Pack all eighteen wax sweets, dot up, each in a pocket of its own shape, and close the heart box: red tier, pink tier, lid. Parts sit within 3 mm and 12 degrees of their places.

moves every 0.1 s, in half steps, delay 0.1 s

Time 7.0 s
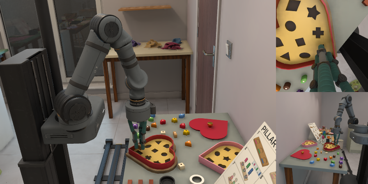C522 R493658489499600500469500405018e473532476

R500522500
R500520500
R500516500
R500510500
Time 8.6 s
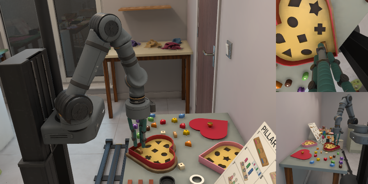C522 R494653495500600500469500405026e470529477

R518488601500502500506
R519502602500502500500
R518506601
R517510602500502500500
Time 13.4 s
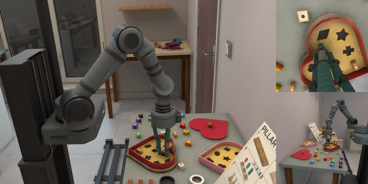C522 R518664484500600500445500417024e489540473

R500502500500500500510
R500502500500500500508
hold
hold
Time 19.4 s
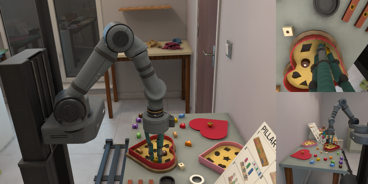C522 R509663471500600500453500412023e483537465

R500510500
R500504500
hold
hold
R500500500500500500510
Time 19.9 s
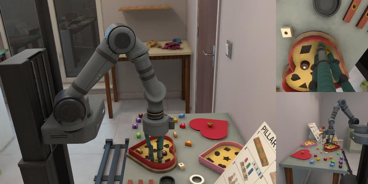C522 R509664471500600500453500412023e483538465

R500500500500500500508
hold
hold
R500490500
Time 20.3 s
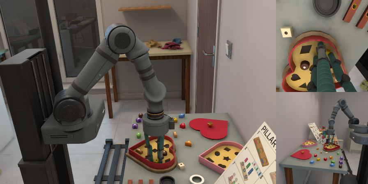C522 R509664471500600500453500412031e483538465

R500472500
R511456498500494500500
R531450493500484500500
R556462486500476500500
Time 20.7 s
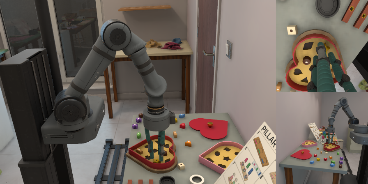C522 R511657471500600500456500410031e480534464

R574486483500472500500
R581510481500468500504
R576528481500468500500
R558534486499474499500
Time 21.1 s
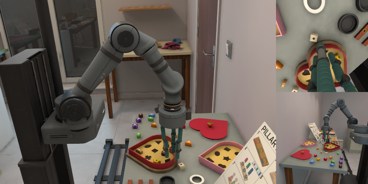C522 R529656467499600501480501402035e491538462

R536536491499482499497
R517528495499490499500
R506514497
hold
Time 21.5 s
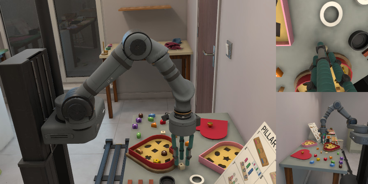C522 R534662465499600500489500401032e497543462

R499500501
hold
hold
hold
R500512500
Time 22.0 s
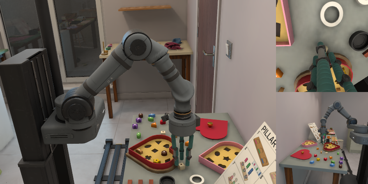C522 R534662466500600500489500401032e497543462

R500524500
R500522500
R500512500500500500490
R500504500
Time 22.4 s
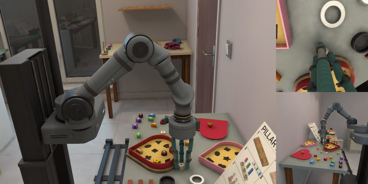C522 R534666465500600500489500401032e499545462

R500502500500498500500
hold
R500498500500498500500
R500480500500500500496
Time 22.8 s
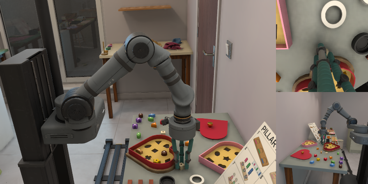C522 R534666465500600500490500401026e499545462

R499460501500498500500
R490440510500494500500
R478434523500490500500
R459448544500482500500e448464518
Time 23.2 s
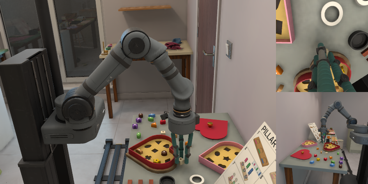C522 R533656467501600500493500400027e491538463

R444470560500476503500e450474525
R436490569500476503500e464478534
R436502569501476501500e468482533
R438512566501476501500
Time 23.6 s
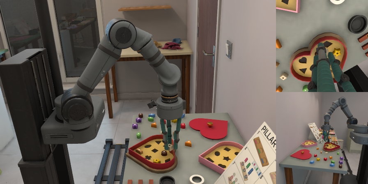C522 R520650480501600500510499401027e482532470

R441520560501478501500
R458528545501484501500
R475528526501490501500
R491518511
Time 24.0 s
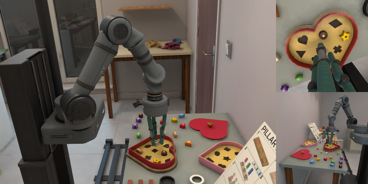C522 R510655491500600499524499403027e480533476

hold
R500500500
R500500500500500500500
hold
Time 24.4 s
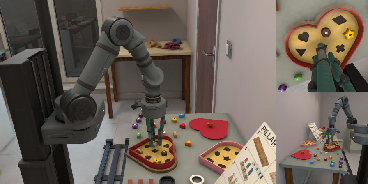C522 R509656492500600500525500403027e481534477

R501502499500510500500
R501506499500520500500
R503508497500524500500
R504506499500522500500
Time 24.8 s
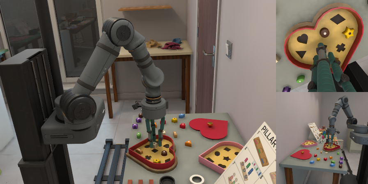C522 R509658492500600500514500401027e481534477

R501508499500514500500
R500510500
R500516500
R500520500
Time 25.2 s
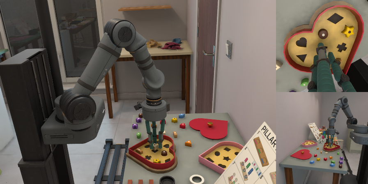C522 R510659492500600500507500400027e482535477

R500520500
R499518499
hold
R500502500
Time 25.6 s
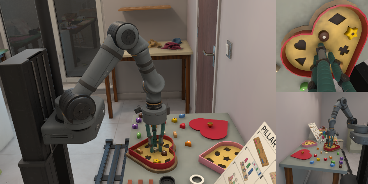C522 R509663492500600500508500400027e485538479

hold
hold
R500502500500500500510
R500502500500500500506
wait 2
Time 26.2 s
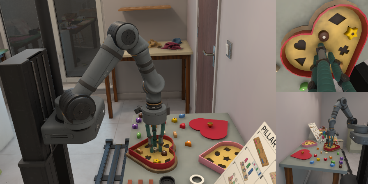C522 R509663492500600500508500400027e485538479

hold
hold
hold
hold
R500488500
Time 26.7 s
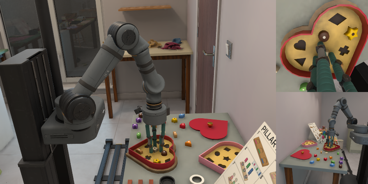C522 R510664492500600500508500400034e485538479

R500466500
R504452519500498500500
R510452548
R516464575500498500500
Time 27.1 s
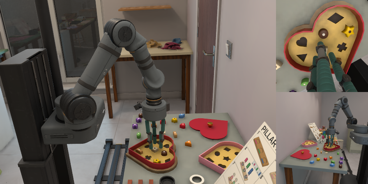C522 R510656495500600500508500400034e481533479

R520482594500496500500
R521494601500496500507
R521500604500496500500
R521504601500496500500e523524563
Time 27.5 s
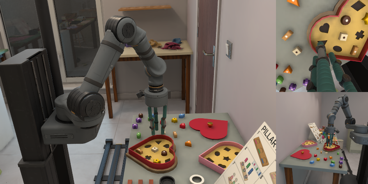C522 R514652512500600500510500401035e484534488

R518506601500496500500
R518508601
R521512601501496499500
R521518598
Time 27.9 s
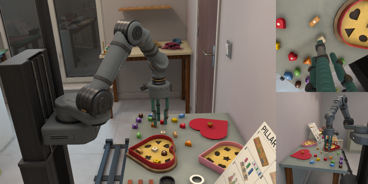C522 R519654537500600499513499401041e491542507

R520524594503496500500
R516528578e521544554
R511530553501498499500
R506524527
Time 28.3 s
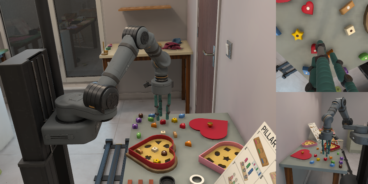C522 R522658555499600499515499401041e495549518

R503512509
hold
hold
hold
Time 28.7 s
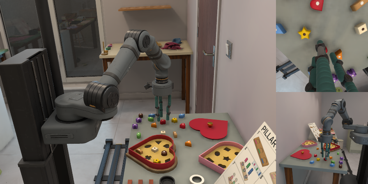C522 R523662559500600500516500401041e496552521

hold
R503514500
R503526500
R501522501
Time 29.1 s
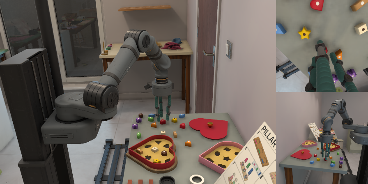C522 R523664558500600500516500401041e497553522

R500512500500498500487
R500506500
hold
R500500500
